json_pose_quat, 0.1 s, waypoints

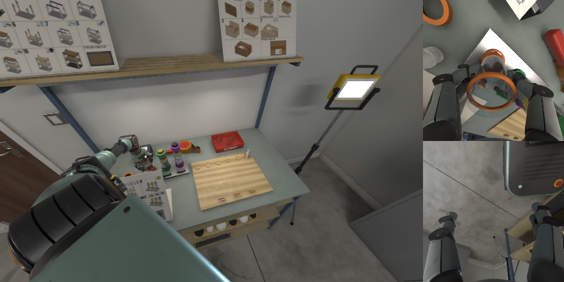R 74 -277 641, 14 -4 -99, 5 100 -4, 126, tips 0 -75 146, 12 74 147, -12 74 147. L 340 714 955, 14 0 -99, 99 0 14, 42, tips 0 29 145, 12 -29 146, -12 -30 146. Base. Head 35 43. Camera 118 50 1699, 60 42 -69, 57 -82 0
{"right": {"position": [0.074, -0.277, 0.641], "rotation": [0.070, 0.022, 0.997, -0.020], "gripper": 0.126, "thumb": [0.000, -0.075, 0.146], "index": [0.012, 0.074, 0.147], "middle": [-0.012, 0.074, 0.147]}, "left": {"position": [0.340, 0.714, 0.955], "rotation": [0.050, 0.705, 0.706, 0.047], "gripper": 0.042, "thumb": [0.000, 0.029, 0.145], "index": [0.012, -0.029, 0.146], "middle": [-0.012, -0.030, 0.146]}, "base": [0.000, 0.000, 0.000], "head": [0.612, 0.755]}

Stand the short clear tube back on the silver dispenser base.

{"right": {"rotation": [0.068, 0.022, 0.997, -0.023]}, "left": {"rotation": [0.040, 0.705, 0.707, 0.035], "gripper": 0.027, "thumb": [0.000, 0.007, 0.137], "index": [0.012, -0.011, 0.141], "middle": [-0.012, -0.010, 0.141]}, "head": [0.610, 0.755]}
